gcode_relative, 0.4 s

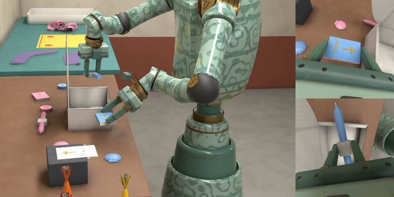R 468 -74 158, 7 -13 -99, -96 -28 -3, 33. L 428 212 90, 82 12 -56, 14 -99 -1, 84. Base. Camera 525 1687 667, -15 -93 -33, -99 15 3

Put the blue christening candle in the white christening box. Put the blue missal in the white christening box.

T1 G91 G1 X-1.5 Y57.5 Z-16.6 A2.0 B2.2 C-13.5 S23.0
T2 G91 G1 X0.0 Y0.0 Z0.0 A0.0 B0.0 C0.0 S73.9
